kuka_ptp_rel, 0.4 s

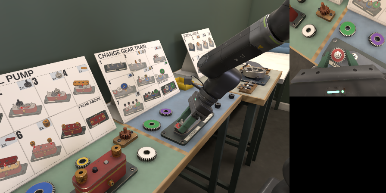R joints 4 16 112 44 37 99, 441 24 45, 39 40 -83, 71 -71 0, 51. Torso joints 377. Camera 57 524 442, 69 -59 -42, -65 -76 -1

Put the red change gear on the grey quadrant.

PTP_REL {A1 0.07, A2 0.06, A3 -0.03, A4 0.08, A5 0.07, A6 -0.13}
GRIP(63.9)
